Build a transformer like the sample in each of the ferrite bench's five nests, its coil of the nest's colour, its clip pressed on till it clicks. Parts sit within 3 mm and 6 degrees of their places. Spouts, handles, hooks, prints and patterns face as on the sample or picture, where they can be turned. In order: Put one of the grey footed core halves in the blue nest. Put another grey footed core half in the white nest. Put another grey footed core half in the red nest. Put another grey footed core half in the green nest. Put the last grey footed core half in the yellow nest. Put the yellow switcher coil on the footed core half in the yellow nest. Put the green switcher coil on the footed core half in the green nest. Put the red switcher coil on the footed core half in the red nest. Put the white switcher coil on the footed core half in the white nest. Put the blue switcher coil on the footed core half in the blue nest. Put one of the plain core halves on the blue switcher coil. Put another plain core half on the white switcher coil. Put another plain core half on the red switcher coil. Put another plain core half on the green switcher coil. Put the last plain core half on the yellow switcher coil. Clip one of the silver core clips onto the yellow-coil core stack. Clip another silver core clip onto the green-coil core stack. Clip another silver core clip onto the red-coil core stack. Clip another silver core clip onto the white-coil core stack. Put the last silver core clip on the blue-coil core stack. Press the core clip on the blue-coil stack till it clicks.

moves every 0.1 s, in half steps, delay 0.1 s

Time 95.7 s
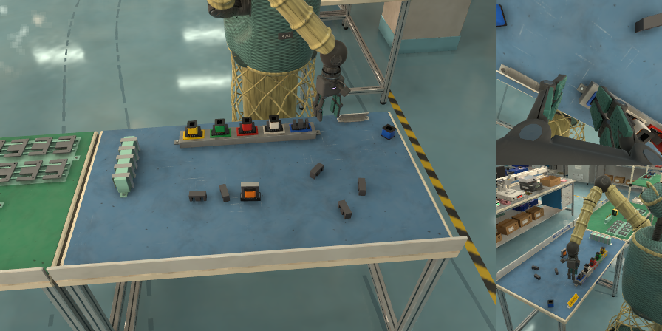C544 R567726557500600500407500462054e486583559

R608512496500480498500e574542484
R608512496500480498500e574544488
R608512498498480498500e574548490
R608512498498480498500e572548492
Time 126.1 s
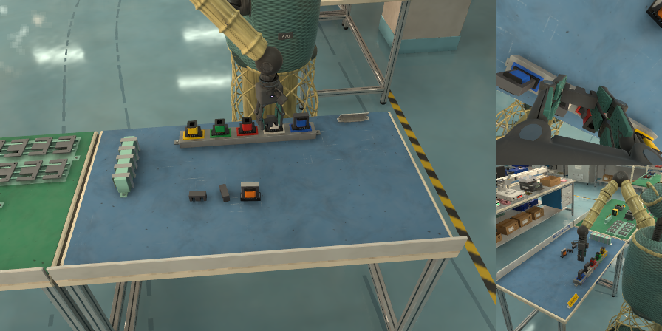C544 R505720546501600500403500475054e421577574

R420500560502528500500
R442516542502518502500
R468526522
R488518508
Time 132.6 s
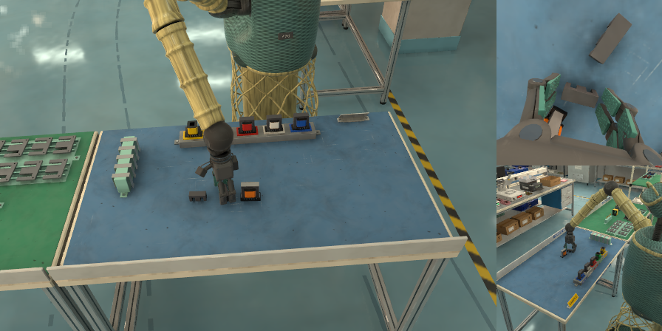C544 R471747484500600500472500596074e429600553

R502500502500500500460
R500500502500500500460
R500500500500500500460
R500500500500500500460
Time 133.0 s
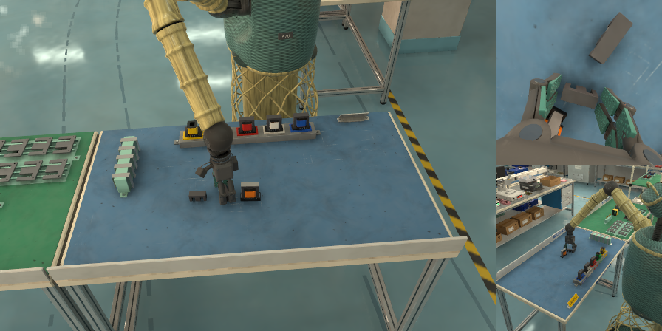C544 R471747484500600500472500596054e429600553

R502500500500500500490
R502500500500500500490
R500496500500500500490
R500480502
R500458502
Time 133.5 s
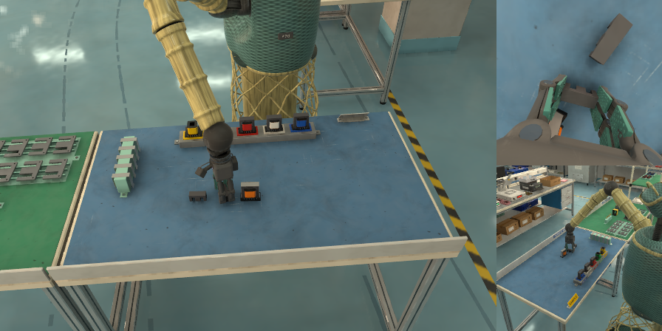C544 R471746484501600500472500596054e428599554

R502432504500498502500e486462530
R500416512500494502500e478456538
R498424532500482500500
R496444552500470500500
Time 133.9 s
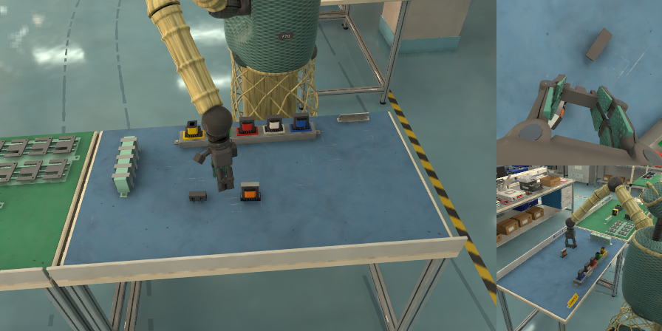C544 R471730488500600499465501594054e424589562

R494464560502464500500
R496476562502462500500e458482536
R494486564502462500500e458488534
R494490566502462500500e462488534
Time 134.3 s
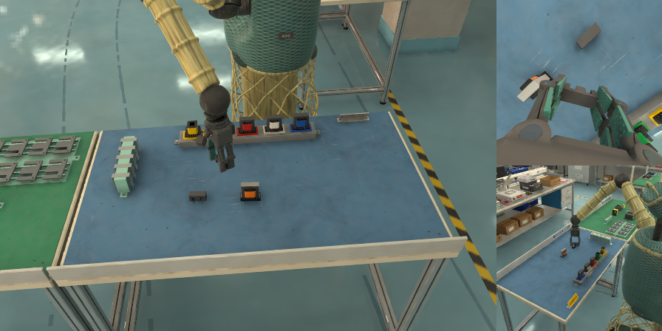C544 R470724501500600500440501580054e415584571

R494492566500464500500e462490534
R494492566500462502500e464490534
R494494568502462502500e464492532
R494494568502462500500e464494532
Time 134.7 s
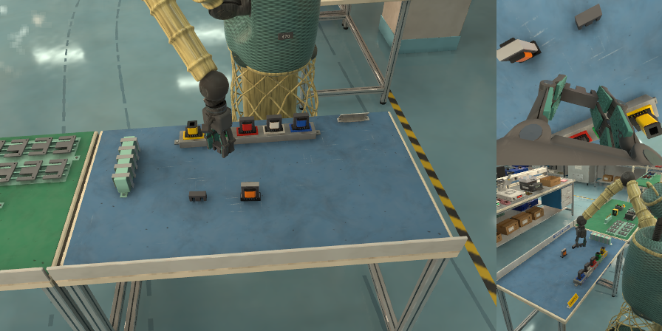C544 R468723516500600499419500559054e407581578

R494494566502464500500e464494534
R494494566502464500500e466496534
R494494566500462500500e466498534
R496494566500462500500e466498534
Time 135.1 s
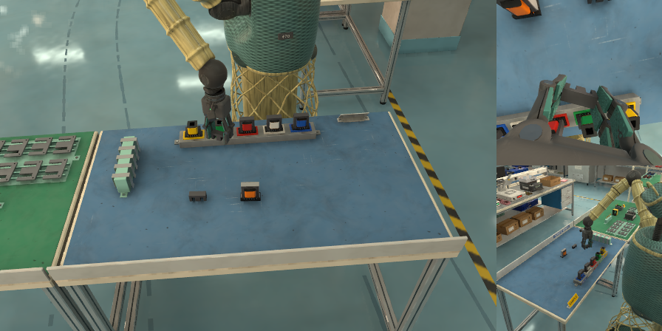C544 R467721531500600499406501534054e399580586

R494494566502462502500e466500532
R494494566502462502500e466502534
R494498570502464500500e468502534
R494502570500466500500e470500532
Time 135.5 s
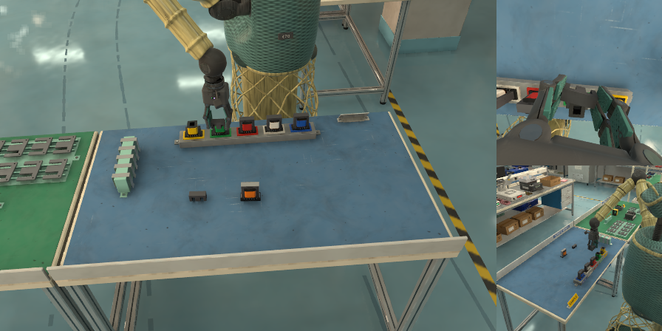C544 R465721546500600500400500505054e392580594

R496508558500476500500e482502518
R498516542502488500500e494504504
R500512522502494500500e500502500
R500504506e500502500
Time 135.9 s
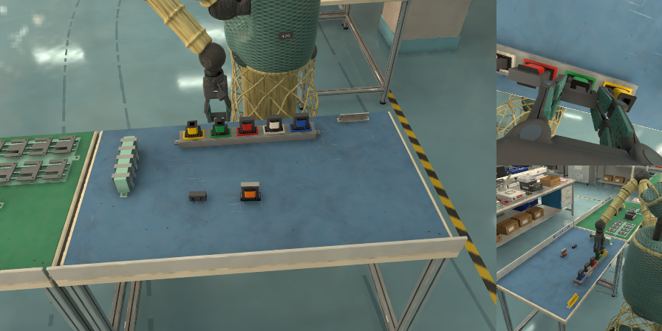C544 R464723555500600500400500493054e389580596

hold
hold
R502504502
R502510502500502502500
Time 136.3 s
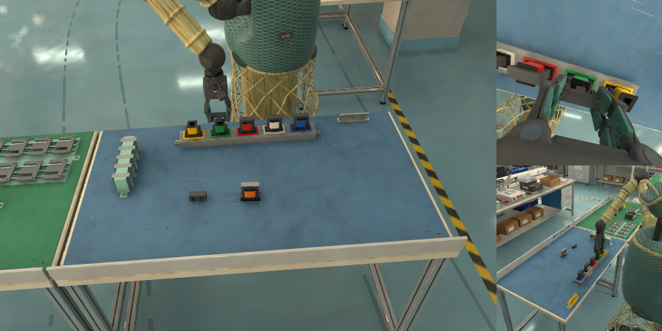C544 R464724555501600500400501493054e390581596

R500514502
R500514500
R500514500e498510490
R500514500
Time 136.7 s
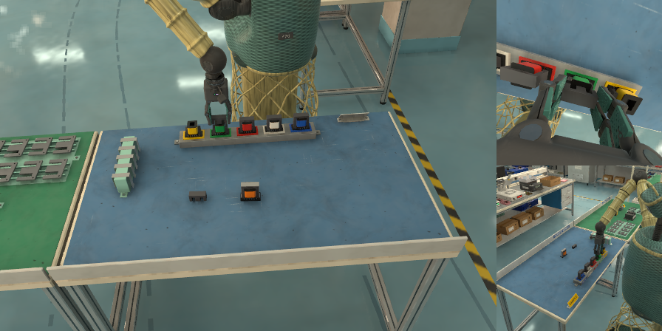C544 R464727555500600500400500493054e391581593

R502514500
R502512502
R502508502
R500506500
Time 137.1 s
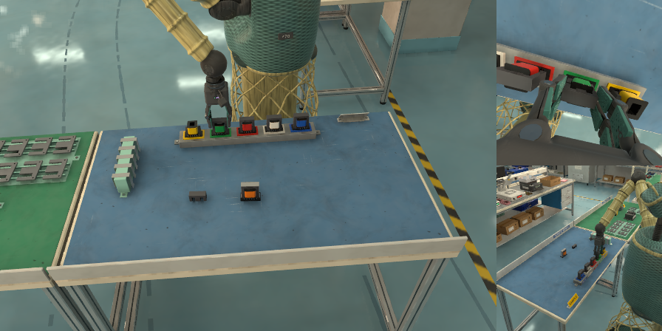C544 R464730556500600500400500494054e392582591

hold
hold
R500502500500500500515
hold
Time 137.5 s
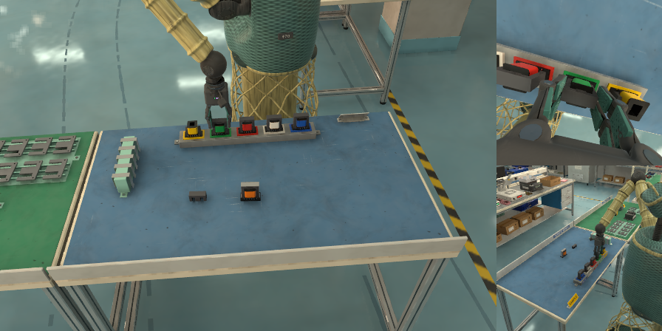C544 R464730556500600500400500493058e392583591

hold
hold
R502496500
R502482502
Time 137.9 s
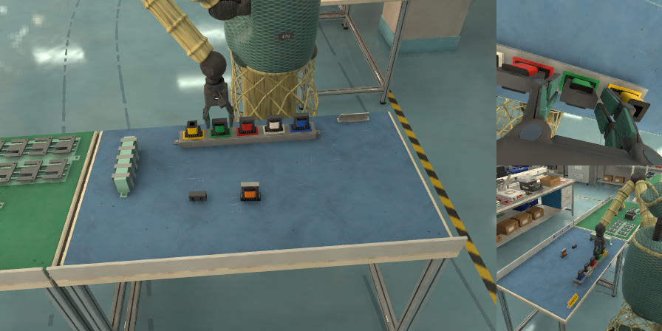C544 R464730556500600500400500493070e392583591

R500466498498500500504
R498458484e482492530
R494460466e480502522
R488478434502502500500e490512498
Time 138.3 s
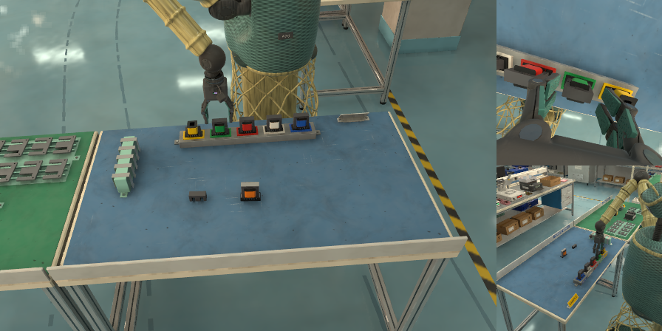C544 R464722552500600499400500493074e389581596

R482496408e500522474
R482512398500502500500e504530460
R480518400e508532456
R480520400498504500500e510534454
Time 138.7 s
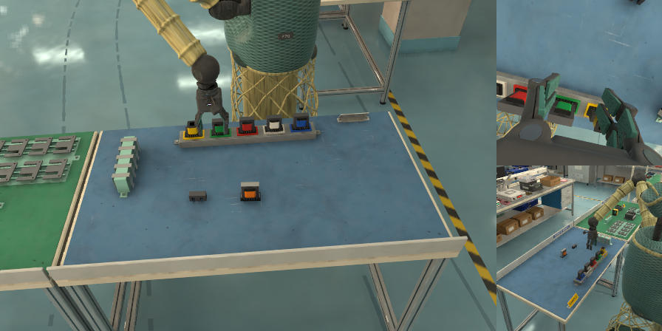C544 R460724531500600501400500495074e389587589

R480520400e514534452
R482522400e516536452
R480522398498502500500e518538452
R480520398498504500500e518538452
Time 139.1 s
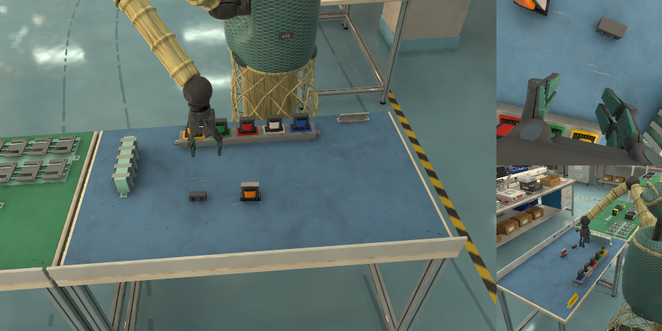C544 R455728508500600501400500497074e392595578

R482520400e520540452
R482526402498502502500e524542450
R484530408e526544452
R488530432498502500500
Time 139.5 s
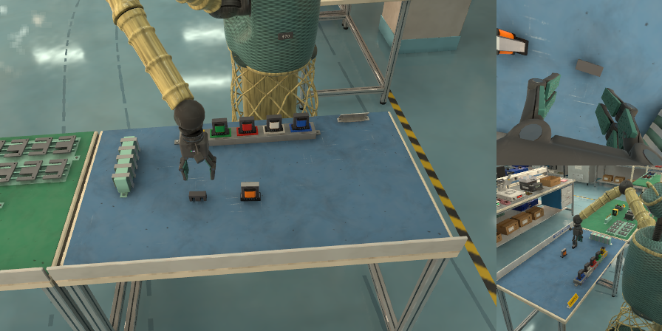C544 R451734487500600501400500499074e397605567

R492528460
R498516482
hold
R502498502
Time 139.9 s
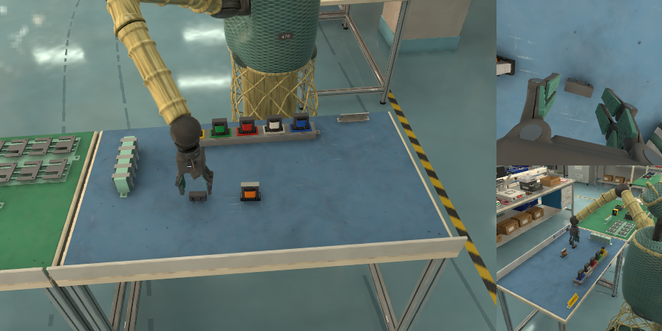C544 R450738481500600500400500500074e399609564

hold
hold
hold
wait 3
R500512502
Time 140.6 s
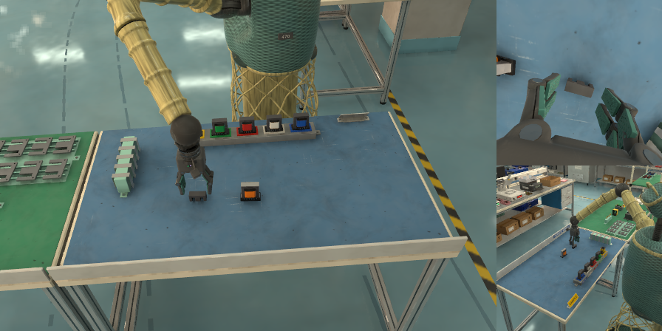C544 R450738481500600500400500500074e399608564

R500524500
R500530500
R502530500
R502524502
